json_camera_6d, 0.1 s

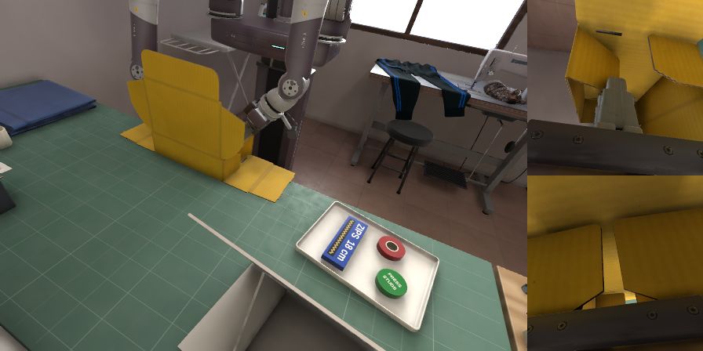R -241 -105 821, 41 84 35, 44 -52 74, 69. L -68 -105 762, -63 50 59, -41 44 -80, 0. Base. Camera 1233, 12 -78 -62
{"right": {"position": [-0.241, -0.105, 0.821], "rotation": [-0.802, 0.147, 0.579, 0.436, -0.517, 0.737], "gripper": 0.069}, "left": {"position": [-0.068, -0.105, 0.762], "rotation": [0.662, 0.746, 0.072, -0.407, 0.438, -0.801], "gripper": 0.000}, "base": [0.000, 0.000, 0.000]}

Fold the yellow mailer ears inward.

{"right": {"position": [-0.240, -0.101, 0.827], "rotation": [-0.799, 0.151, 0.582, 0.437, -0.520, 0.734], "gripper": 0.070}, "left": {"position": [-0.034, -0.110, 0.739], "rotation": [0.664, 0.738, 0.118, -0.336, 0.435, -0.835], "gripper": 0.001}, "base": [0.000, 0.000, 0.000]}
